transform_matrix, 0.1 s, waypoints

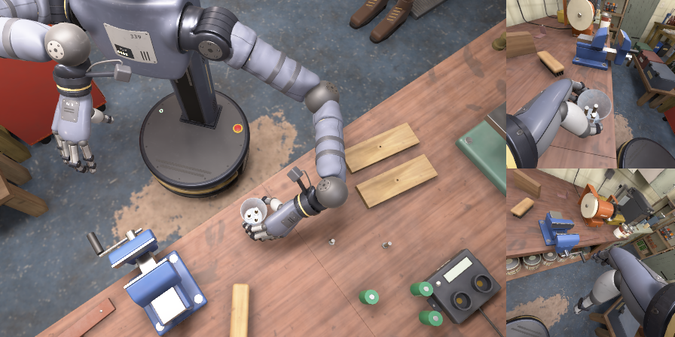R 436 76 272, -1 2 -100, 100 1 -1, 96, tips 15 -12 123, 21 106 124, 4 106 125, -13 107 122, -28 104 102. L 452 421 48, -19 -67 -72, -97 26 1, 56, tips 15 -12 124, 21 -83 125, 4 -82 125, -12 -77 122, -27 -78 109. Camera 666 485 1021, -32 -10 -94, -25 97 -1
right matrix: -0.009 1.000 -0.006 0.436 1.000 0.009 0.019 0.076 0.019 -0.006 -1.000 0.272; gripper: 0.096; thumb: 0.015 -0.012 0.123; index: 0.021 0.106 0.124; middle: 0.004 0.106 0.125; ring: -0.013 0.107 0.122; little: -0.028 0.104 0.102
left matrix: -0.180 -0.966 -0.186 0.452 -0.695 0.259 -0.671 0.421 0.696 0.008 -0.718 0.048; gripper: 0.056; thumb: 0.015 -0.012 0.124; index: 0.021 -0.083 0.125; middle: 0.004 -0.082 0.125; ring: -0.012 -0.077 0.122; little: -0.027 -0.078 0.109

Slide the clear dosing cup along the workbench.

right matrix: -0.045 0.998 -0.037 0.441 0.984 0.051 0.168 0.116 0.170 -0.029 -0.985 0.256
left matrix: -0.184 -0.966 -0.181 0.452 -0.704 0.258 -0.662 0.424 0.686 0.006 -0.727 0.050; gripper: 0.062; thumb: 0.015 -0.008 0.124; index: 0.021 -0.087 0.125; middle: 0.004 -0.087 0.125; ring: -0.012 -0.081 0.122; little: -0.027 -0.083 0.109
